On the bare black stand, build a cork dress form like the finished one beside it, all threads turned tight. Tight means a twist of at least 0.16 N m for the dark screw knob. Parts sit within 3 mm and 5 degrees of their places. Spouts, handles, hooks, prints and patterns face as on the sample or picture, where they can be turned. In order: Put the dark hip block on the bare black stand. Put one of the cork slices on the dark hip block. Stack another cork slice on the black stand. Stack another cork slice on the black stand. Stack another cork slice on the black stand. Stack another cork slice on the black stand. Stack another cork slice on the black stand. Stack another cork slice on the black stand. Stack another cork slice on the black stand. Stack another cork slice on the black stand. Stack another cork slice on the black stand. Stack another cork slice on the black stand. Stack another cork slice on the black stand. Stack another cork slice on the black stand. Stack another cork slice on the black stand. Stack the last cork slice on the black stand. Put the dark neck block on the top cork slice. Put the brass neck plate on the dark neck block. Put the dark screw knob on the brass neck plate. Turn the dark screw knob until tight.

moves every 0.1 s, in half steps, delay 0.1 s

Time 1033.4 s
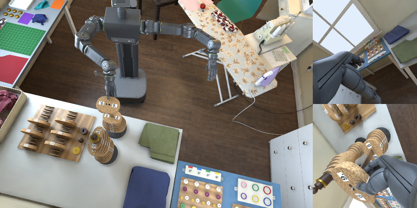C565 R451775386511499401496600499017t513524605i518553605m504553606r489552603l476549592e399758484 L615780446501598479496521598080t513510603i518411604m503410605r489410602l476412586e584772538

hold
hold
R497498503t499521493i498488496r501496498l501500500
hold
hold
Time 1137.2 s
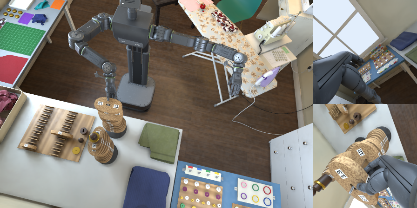C565 R451777385510499401497600499017t513524605i518553606m503553605r489553602l476551591e393749476 L645770412496595470512530595080t513510603i518411604m503410605r489410602l476412586e601759495

hold
R497508505
R497520505
R497540505
R499554502
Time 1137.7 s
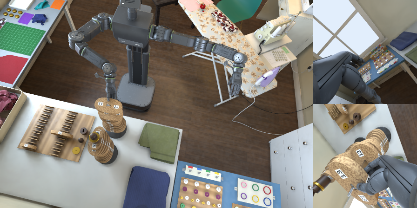C565 R451779385510499401497600499017t513524605i518553606m503553605r489553602l476551591e393750476 L645770412496595470512530595080t513510603i518411604m503410605r489410602l476412586e601759495

R499560502
R499554502e504524493
R499538502
R499520504502500499500t500516495i499489496m501496498r500497499
R497512505511500501500t500506499i500496499m500499500r500499500
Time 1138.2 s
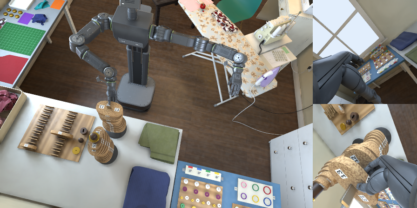C565 R452789385510499401497600499017t513524605i518553606m503553605r489553602l476551591e393755475 L645770412496595470512530595080t513510603i518411604m503410605r489410602l476412586e601759495

R497508503523502502500t500499500i500501500m500501500r500501500
R497502503534502503500t500499500i500501500m500502500r500502500l500502500
R499498502540502503500t500499500i500502500m500502500r500502500l500503500
R499496504543502505500t500498500i500502500m500503500r500503500l500503500
R500496506542502503500t500495500i500506500m500505500r500506500l500507500
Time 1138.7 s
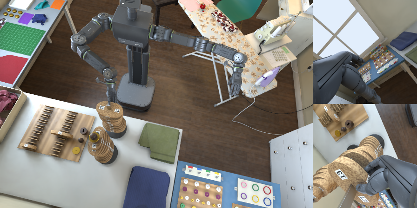C565 R451791385509517402495598517022t513521605i518556606m504556605r489555602l476554591e396753474 L645770412496595470511530595080t513510603i518411604m503410605r489410602l476412586e601759495

R499496511542500503500i500506500m500506500r500506500l500509500
R500498515538500502500m500503500
R497504519534500503500t500499499i500501499e533490491
R498512523525500501500e522486496
R494524533517502502500e506486500
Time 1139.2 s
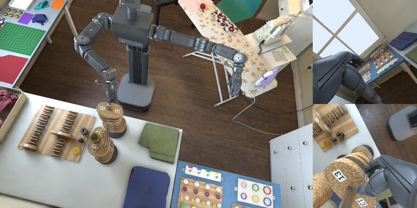C565 R451792387508543410492590543032t513517605i518561605m503561605r489562603l476563591e402751472 L645770412496595470512530595080t513510603i518411604m503410605r489410602l476412586e601759495

R495534543511502501500l501500500e491492505
R500530562
R507518579
R515508591e471464522
R515502591e477458523
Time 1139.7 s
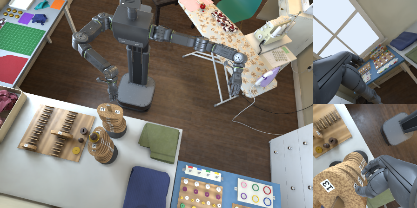C565 R452798397507548413492587548031t513517604i518561605m504561605r489562603l477563591e400749474 L645770412496595470512530595080t513510603i518411604m503410605r489410602l476412586e601759495

R513500569e488464518
R505498542502500499500
hold
hold
R499500502
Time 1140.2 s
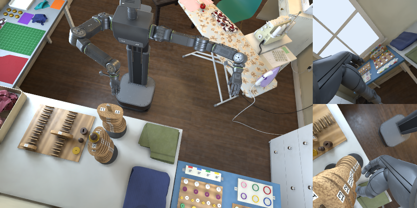C565 R454798408507549413492587548031t513517604i518561605m504561605r489562603l477563591e396743477 L645770412496595470511530595080t513510603i518411604m503410605r489410602l476412586e601758495

hold
hold
hold
hold
hold
B500499501
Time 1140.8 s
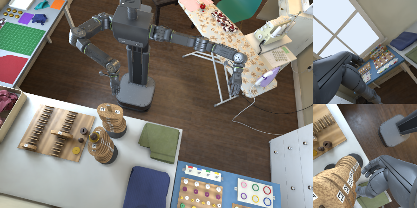C565 R454798408507549413492587549031t513517604i518561605m504561605r489562603l477563591e396743477 L645770412496595470512530595080t513510603i518411604m503410605r489410602l476412586e601759495

B502495508
B505487521
R497498503 B510478538
B514470552
B517463562
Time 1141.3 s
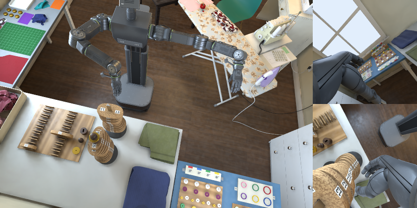C565 R458798405512549414489587548031t513517604i518561605m504561605r489562603l477563591e395743471 L649770421498595470506530595080t513510603i518411604m503410605r489410602l476412586e598759501

B518459569
B520457574
B520457574
B519459570
B517464562
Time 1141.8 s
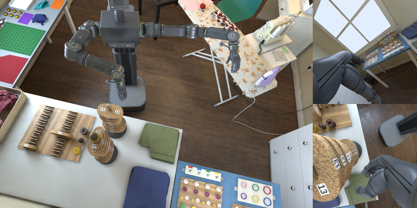C565 R471798397533549419478587544031t513517604i518561605m504561605r489562603l477563591e395743446 L652770460506595470482530594080t513510603i518411604m503410605r489410602l476412586e584758525

B514470551
B510478538
B505487523
hold
hold
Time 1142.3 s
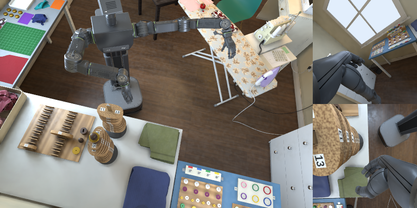C565 R482798393546549426471587540031t513517604i518561605m504561605r489562603l477563591e399743429 L649770485511595472467530589080t513510603i518411604m503410605r489410602l476412586e572758539

hold
hold
hold
hold
hold
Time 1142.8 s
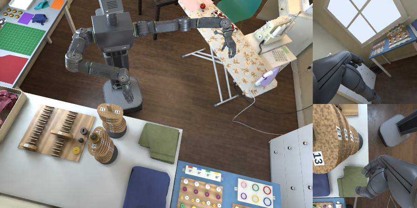C565 R482798394546549426471587540031t513517604i518561605m504561605r489562603l477563591e399743429 L650770486510595472467530589080t513510603i518411604m503410605r489410602l476412586e572759539

hold
hold
hold
hold
hold
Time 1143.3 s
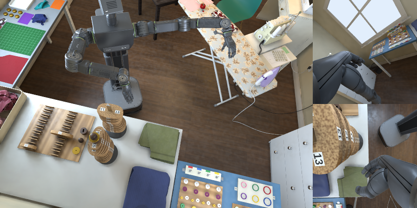C565 R482798394546549426471587540031t513517604i518561605m504561605r489562603l477563591e399743429 L650770486510595472467530589080t513510603i518411604m503410605r489410602l476412586e572759539

R488502503501496502500r500498500l500498500
R479506508499492504500t500505500i500498500m500498500
R459516511500484508500t500501500i500499500
R438524515500474515500t500504500i500498500
R418534520499466519500t501512498i500494499m500496499
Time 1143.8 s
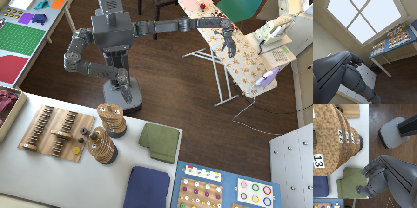C565 R480799395548550428467586538028t513520604i518560605m504560605r489560603l477561591e397743429 L650770486510595472467530589080t513510603i518411604m503410605r489410602l476412586e572759539

R405538524500460523500t500502500i500500501m500499500
R399542525501456525500t500496501i500501501m500501500
R397544526501454527500
R397544526499454527500
R397544526499454527500t500499500e420508518
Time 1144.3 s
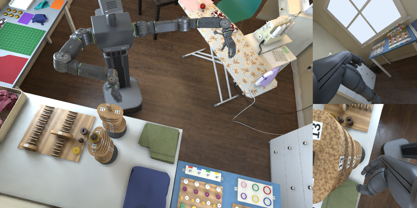C565 R463807399557558442446580526026t513521605i518559606m504559605r489560603l477561591e381745430 L649770486510595472467530589080t513510603i518411604m503410605r489410602l476412586e572758539

R396542522501454527500e419510522
R395542516501454527500e422510525
R393540504501454527500e422518527
R395540494499454525500e427516530
R394538483499456525500
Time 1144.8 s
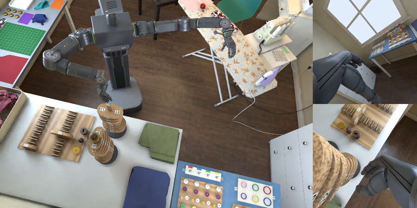C565 R442816403562568461427569505027t513520605i518559606m504559605r489560603l477561591e364747434 L650770486510595472467530589080t513510603i518411604m503410605r489410602l476412586e572758539

R396536477499456525500
R396534470499454527500
R399534465501454527500
R402534458499454527500
R404536452499454527500
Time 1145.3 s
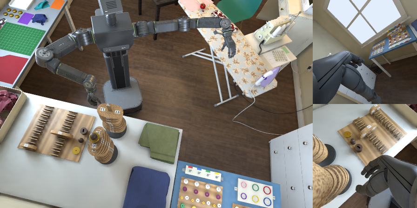C565 R422823399558579480419555480027t513520605i518559606m504559605r489560603l477561591e351751441 L649770486510595472467530589080t513510603i518411604m503410605r489410602l476412586e572758539

R407536447499454527500e471528516
R406536445499454527500e476532513
R408534444499454527500e476536513
R408534442499454525500e478536512
R408534444499454525500e484536509
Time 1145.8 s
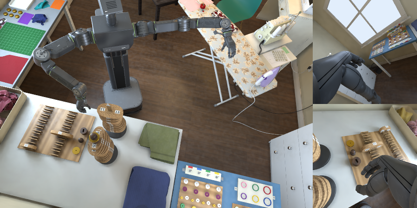C565 R402832387545589498422539451027t513520605i518559606m504559605r489560603l477561591e343759445 L649770486510595472467530589080t513510603i518411604m503410605r489410602l476412586e572758539

R408534442499454525500e489534505
R408534444497456528500e493526504
R408534444497454528500e499522498
R410534444497454526500e503522495
R410534444499454525500e505522495
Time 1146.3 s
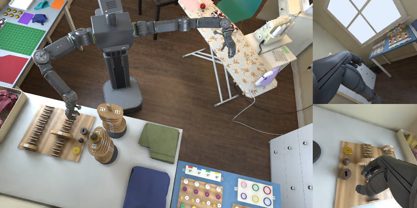C565 R385838377530595508434527430027t513520605i518559606m504559605r489560603l477561591e342763446 L649770486510595472467530589080t513510603i518411604m503410605r489410602l476412586e572758539

R410536444499454525500e508524492
R412536445497454526500
R412534445497454526500
R412534445497454526500
R418532450499458525500
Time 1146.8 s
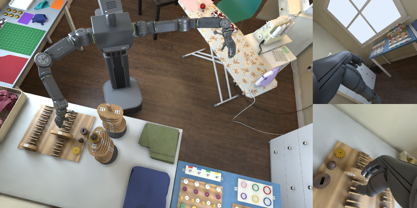C565 R367845366509599514455517412027t513520605i518559606m504559605r489560603l477561591e343768444 L649770486510595472467530589080t513510603i518411604m503410605r489410602l476412586e572758539

R427528454498462523500
R445522465498470517500
R462514475497480511500
R480508487498488507500
hold
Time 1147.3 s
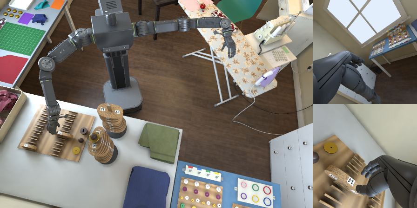C565 R352851357491599514477511403027t513520605i518559606m504559605r489560603l477561591e347772441 L649770486510595472467530589080t513510603i518411604m503410605r489410602l476412586e572758539

hold
R498500501
hold
hold
R500518500
R500538500
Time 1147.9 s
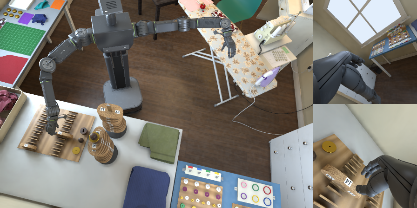C565 R351852356490599513478510403027t513520605i518559606m504559605r489560603l477561591e348773441 L649770486510595472467530589080t513510603i518411604m503410605r489410602l476412586e572758539

R502564499
R502580499
R502582499
R500576500
R498562501498498501500
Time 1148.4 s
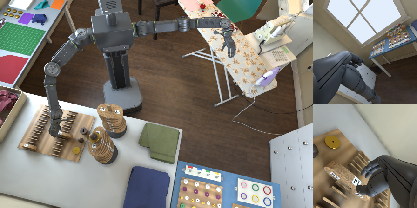C565 R352865356490599513478511403027t513520605i518559606m504559605r489560603l477561591e353780438 L649770486510595472467530589080t513510603i518411604m503410605r489410602l476412586e572758539

R497550503
R497534503
R497522503
hold
hold
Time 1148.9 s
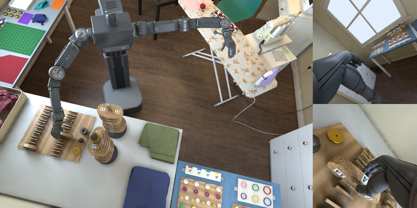C565 R352874356489599512479510403027t513520605i518559606m504559605r489560603l477561591e358787437 L649770486510595472467530589080t513510603i518411604m503410605r489410602l476412586e572758539

hold
Rt500503500i500496500m500498500r500496500l500497500
Rt500505500i500494500m500495500r500494500l500495500
Rt500505500i500493500r500494500l500495500
Rt500502500i500493500m500495500r500494500l500495500
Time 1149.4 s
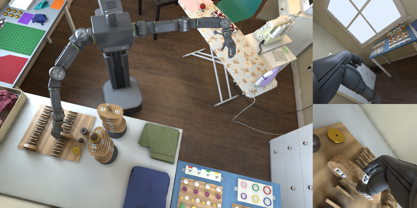C565 R352874356489599512479510403021t513522605i518555606m504556605r489555603l477557591e358787437 L649770486510595472467530589080t513510603i518411604m503410605r489410602l476412586e572758539

Rt500500499i500499499m500495500r500494499l500496500
Rt500500499m500495500r500499499l500496500
Rt500507499i500494499m500500499r500498499l500494500
Rt501516497i499490498m500499499
Rt502523493i499487496m500497498
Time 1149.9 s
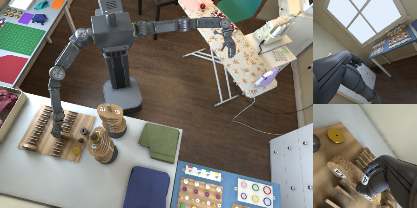C565 R352874356489599512479510403019t513521605i518552606m503553605r489552602l477550592e358787437 L649770486510595472467530589080t513510603i518411604m503410605r489410602l476412586e572758539

Rt502524492i499486495m500495498r501498499l501499500
Rr501497499
Rl501498500
hold
Rr500498499l500498499
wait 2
R499494502
R499488502
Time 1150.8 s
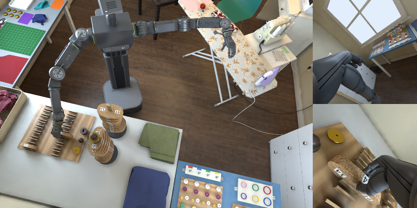C565 R352874356489599512479510403017t513522605i518552606m503552605r489552602l476549592e358787437 L649770486510595472467530589080t513510603i518411604m503410605r489410602l476412586e572758539

R499474502499502498500
R501458504
R511438509502506493500
R521424517503512489500
R536410525505520480500e457434518
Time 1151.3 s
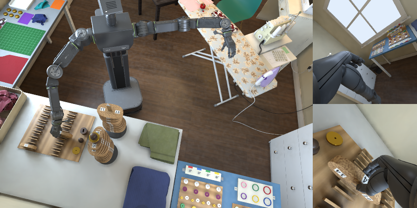C565 R352867356491599513478511403017t513522605i518552606m503552605r489552602l476549591e353781438 L649770486510595472467530589080t513510603i518411604m503410605r489410602l476412586e572758539

R549400534507526473500e454434523
R559394542509530466500t500522492i499484494r500499500l501499500e454434529
R566392544508534462500e452448536
R569392548510536462500e460452536
R569390548510536462500
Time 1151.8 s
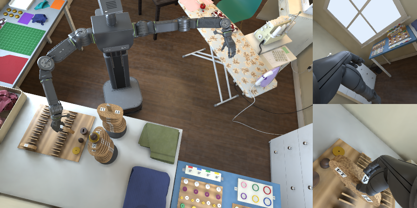C565 R362850362510598516465519408017t513523605i517552606m503552605r489552602l477549592e345770443 L649770486510595472467530589080t513510603i518411604m503410605r489410602l476412586e572758539

R569390548510536462500
R569390548510536460500
R569390548510536460500
R569390549510536460500
R569390549510534460500
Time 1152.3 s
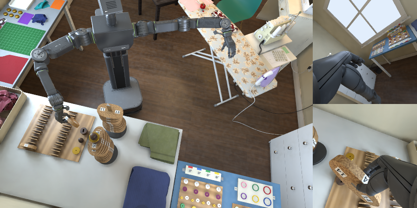C565 R377828371539591515450535421017t513523604i516552606m503552605r489552602l477549592e337764450 L649770486510595472467530589080t513510603i518411604m503410605r489410602l476412586e572758539

R569392549510534462500
R569392549510534462500
R569392549510536462500
R569392549510536460500
R569392549510536460500e494476514
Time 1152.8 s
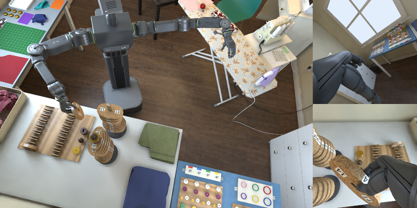C565 R393804381566575506444555438017t513523604i516552606m503552605r489552602l477549592e333760457 L649770486510595472467530589080t513510603i518411604m503410605r489410602l476412586e572758539

R571394549510534460500e495478512
R573396548510534460500e500476506
R580404549510536460500t500522493m500496499l499499500
R585412547510536460500
R592420548510536460500
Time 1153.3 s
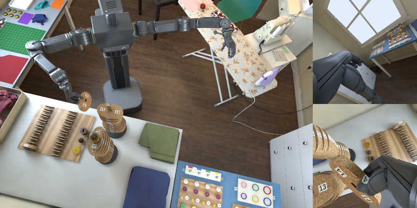C565 R409783390583555492448573455017t513523605i516552606m503552605r489552602l476549592e332756458 L649770486511595472467530589080t513510603i518411604m503410605r489410602l476412586e572758539

R595426545510534460500
R598432546510534462500i501483494l501498500
R601438543510534462500
R607448541508534461500e536460472
R610460538508536461500i498485494
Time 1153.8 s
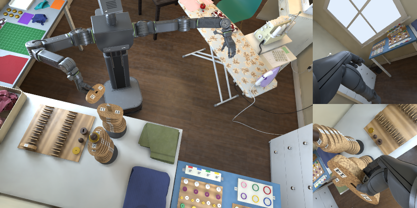C565 R427770397590535475458586471017t512522605i519551606m503552605r489552602l476548592e336752455 L649770486511595472467530589080t513510603i518411604m503410605r489410602l476412586e572758539

R615474535508536461500
R621484531510534460500
R624492528510534460500
R626494528510534460500e597456445
R626496530508534461500e609456445
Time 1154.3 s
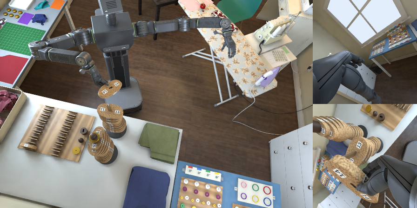C565 R450763403588514454477596484017t512522605i519551606m503552605r489553602l476547592e347743447 L650770486511595472467530589080t513510603i518411604m503410605r489410602l476412586e572758539

R626496530508534462500
R618496528507532465500
R604496523508530467500
R579496518505522474500
R554496514503516481500
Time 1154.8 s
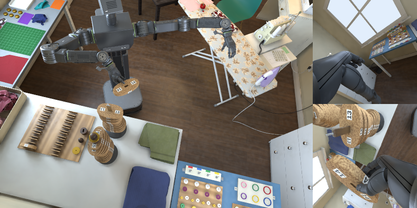C565 R475762407576497435498600493017t512522605i519551606m503552605r489553602l476547592e370736436 L650770486511595472467530589080t513510603i518411604m503410605r489410602l476412586e572758539

R527496509
hold
hold
Rt502522492i498484493m501496498r500499500l501499499
hold
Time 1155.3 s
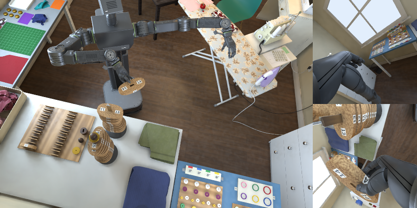C565 R482762409571492430506600495017t512522605i519551606m503552605r489553602l476547592e378736434 L650770486510595472467530589080t513510603i518411604m503410605r489410602l476412586e572759539

hold
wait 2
R496498499
hold
hold
Rt503522493r500498500l501500500
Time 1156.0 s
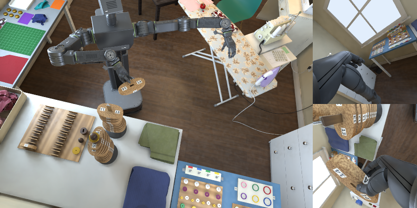C565 R482762408571492430506600494017t512522604i518551606m504552605r489553603l477547591e378736433 L650770486510595472467530589080t513510603i518411604m503410605r489410602l476412586e572758539

hold
hold
B500502497
Rr500497499 B500507490
B501514479
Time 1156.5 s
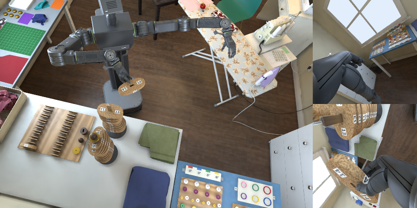C565 R482762408571492430506600494017t512522604i518551606m504552605r489553603l477547591e378736434 L650770486510595472467530589080t513510603i518411604m503410605r489410602l476412586e572758539

B501522467
R502500501 B502530456
B502536447
B503542439
B504546431
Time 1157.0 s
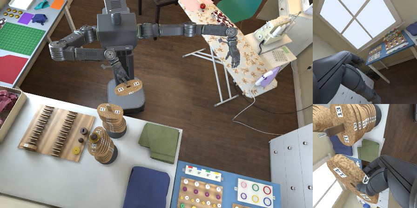C565 R478762406561492421505600494017t513522604i518551606m504552605r489552603l477547591e378736445 L654770462507595470479530593080t513510603i518411604m503410605r489410602l476412586e584758524

B504550425
B505552422
B505554419
B505555418
B505554419
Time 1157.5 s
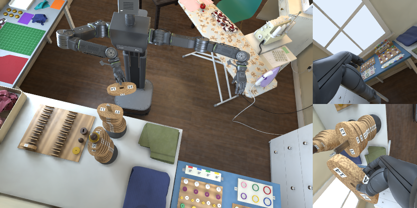C565 R469762404538492408503600493017t513522604i518551606m504552605r489552603l477547591e383737468 L653770410498595470504530595080t513510603i518411604m503410605r489410602l476412586e603758488

Rm500497499r501498500 B505552423
B505549427
B504546433
B503540440
Rr500497499 B502534449
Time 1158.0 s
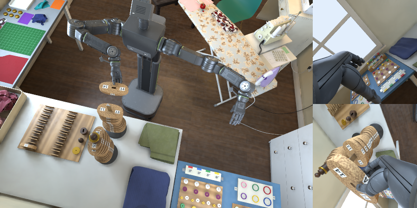C565 R458762404509492401501600492017t513522604i518551606m504552605r489552603l477547591e396737492 L637770355490595472532530590080t513510603i518411604m503410605r489410602l476412586e612758443

B501528458
B501521469
B501513480
hold
hold
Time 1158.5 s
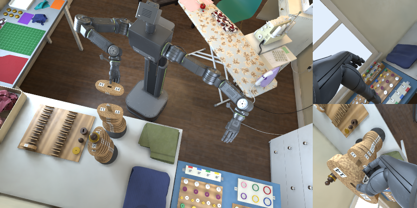C565 R454762405497492400500600492017t513522604i518551606m504552605r489552603l477547591e402737499 L626770335486595473543530585080t513510603i518411604m503410605r489410602l476412586e611759428

hold
hold
hold
hold
hold
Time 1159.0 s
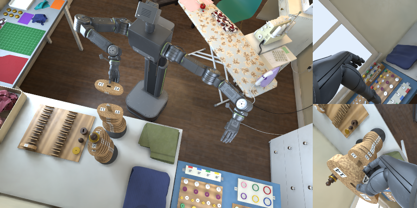C565 R454762406497492400500600492017t513522604i518551606m504552605r489552603l477547591e402736499 L625770335486595473543530585080t513510603i518411604m503410605r489410602l476412586e611758428

hold
hold
hold
hold
hold
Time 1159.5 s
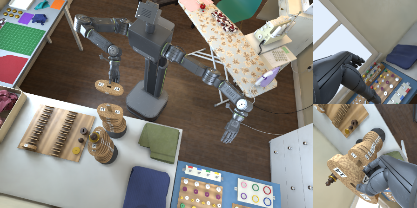C565 R454762405497492400500600492017t513522604i518551606m504552605r489552603l477547591e402737499 L625770335486595473543530585080t513510603i518411604m503410605r489410602l476412586e611758428

R499500490500498500500
R497502474500496500500
R494504448500492500500
R490508426500488500500
R491510413500486500500
